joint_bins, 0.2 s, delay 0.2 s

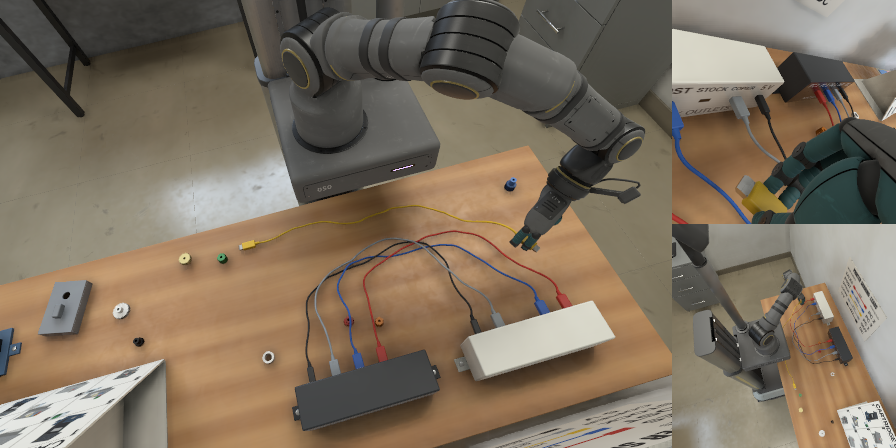R joints -29 61 40 87 116 -84 -22, 360 296 121, 0 0 -100, 42 -91 0, 12, tips 13 26 104, 19 50 105, 3 51 105. Torso joints 583. Base. Camera 586 -76 769, -49 5 -87, 25 97 -8

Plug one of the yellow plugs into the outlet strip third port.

132 140 122 104 134 122 130 0 128 128 128 128 128 128 128 128 128 128 128 128 128
